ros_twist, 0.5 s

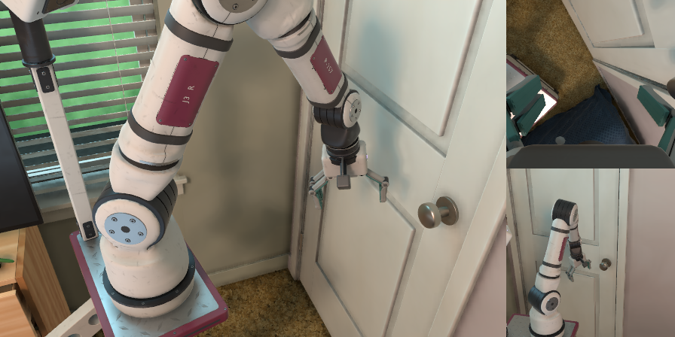R 728 -55 932, 25 -5 -97, 73 -65 22, 120. Camera 172 -593 1560, 41 70 -59, 86 -50 0

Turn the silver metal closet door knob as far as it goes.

twist: {linear: {x: 0.067, y: 0.009, z: 0.001}, angular: {x: -0.06, y: -0.35, z: -0.35}}
gripper: {position: 0.120}
